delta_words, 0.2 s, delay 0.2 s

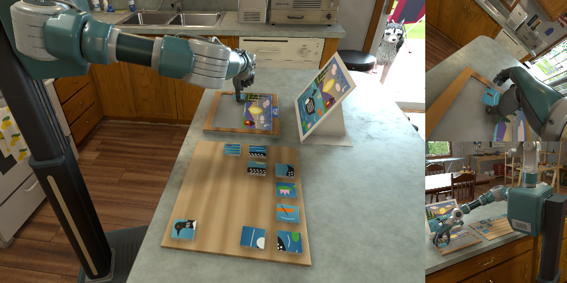R 92 507 1032, 2 99 16, 16 -16 97, 59, tips 15 9 125, 24 83 126, 7 83 125, -10 40 65, -21 39 59. Base. Camera 1472, -1 58 81, 100 2 0

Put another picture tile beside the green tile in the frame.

R left 1 up 11 near 7 tipnear 1 ccw 1 close 2t501502500i500501500m500501500r500500501l500500500 B500500500
